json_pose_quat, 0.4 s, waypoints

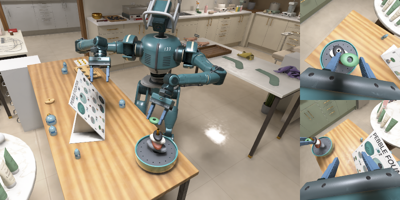R 513 -237 328, 65 20 -74, 29 -96 0, 70. L 629 89 220, 56 -24 -79, -39 -92 0, 57. Base. Camera 1370 202 820, -82 -16 -55, -22 98 5
{"right": {"position": [0.513, -0.237, 0.328], "rotation": [0.055, -0.921, -0.138, -0.360], "gripper": 0.070}, "left": {"position": [0.629, 0.089, 0.220], "rotation": [0.065, 0.929, -0.186, 0.314], "gripper": 0.057}, "base": [0.000, 0.000, 0.000]}

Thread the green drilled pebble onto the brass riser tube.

{"right": {"position": [0.512, -0.237, 0.328]}, "left": {"position": [0.664, 0.117, 0.224], "rotation": [0.057, 0.932, -0.164, 0.318], "gripper": 0.047}}
